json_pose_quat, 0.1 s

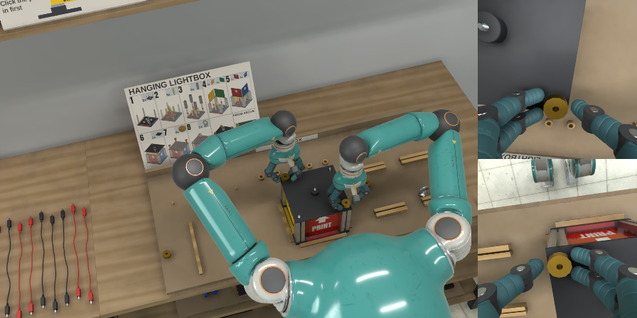R 328 -60 161, 0 0 -100, 7 100 0, 29, tips 0 -24 146, 12 22 146, -12 22 146. L 466 85 161, 0 0 -100, -7 100 0, 29, tips 0 23 145, 12 -22 147, -12 -22 146. Base. Camera -558 350 1549, 63 -8 -77, -22 -97 -8
{"right": {"position": [0.328, -0.060, 0.161], "rotation": [0.001, 0.035, 0.999, 0.002], "gripper": 0.029, "thumb": [0.000, -0.024, 0.146], "index": [0.012, 0.022, 0.146], "middle": [-0.012, 0.022, 0.146]}, "left": {"position": [0.466, 0.085, 0.161], "rotation": [0.000, 0.037, -0.999, 0.000], "gripper": 0.029, "thumb": [0.000, 0.023, 0.145], "index": [0.012, -0.022, 0.147], "middle": [-0.012, -0.022, 0.146]}, "base": [0.000, 0.000, 0.000]}

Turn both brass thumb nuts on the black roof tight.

{"right": {"position": [0.328, -0.060, 0.162], "gripper": 0.024, "thumb": [0.000, -0.019, 0.146], "index": [0.012, 0.019, 0.147], "middle": [-0.012, 0.018, 0.147]}, "left": {"position": [0.465, 0.085, 0.161], "rotation": [0.000, 0.036, -0.999, 0.000], "gripper": 0.024, "thumb": [0.000, 0.019, 0.145], "index": [0.012, -0.017, 0.147], "middle": [-0.012, -0.018, 0.146]}}
